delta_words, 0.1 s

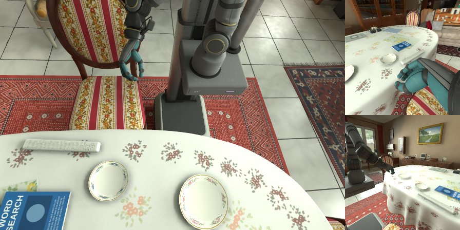R -63 494 387, 47 72 -51, -84 18 -52, 10, tips 13 29 103, 18 50 104, 3 54 104. Camera 703, 10 89 45, 99 -11 0

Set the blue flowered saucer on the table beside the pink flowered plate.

R left 7 down 16 near 36 tipaway 9 ccw 1 tipleft 7 open 4t500494502i500506501m500502501
